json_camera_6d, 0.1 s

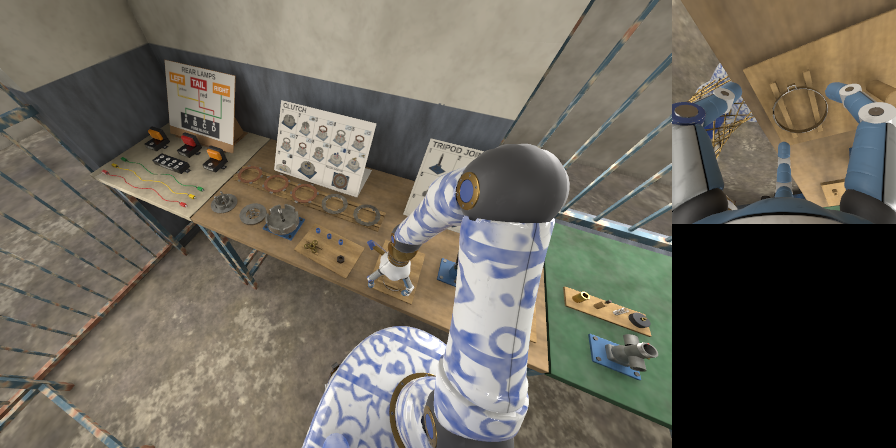R 170 179 784, 0 58 81, 96 -22 16, 103, tips 0 -60 146, 51 30 147, -51 30 147. Base. Camera 1583, 0 -59 -81
{"arm": {"position": [0.170, 0.179, 0.784], "rotation": [-0.274, -0.780, 0.563, 0.962, -0.224, 0.157], "gripper": 0.103, "thumb": [0.000, -0.060, 0.146], "index": [0.051, 0.030, 0.147], "middle": [-0.051, 0.030, 0.147]}, "base": [0.000, 0.000, 0.000]}

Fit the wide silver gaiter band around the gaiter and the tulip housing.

{"arm": {"position": [0.169, 0.186, 0.796], "rotation": [-0.274, -0.781, 0.561, 0.962, -0.220, 0.164], "gripper": 0.103, "thumb": [0.000, -0.060, 0.147], "index": [0.051, 0.029, 0.147], "middle": [-0.052, 0.030, 0.147]}, "base": [0.000, 0.000, 0.000]}
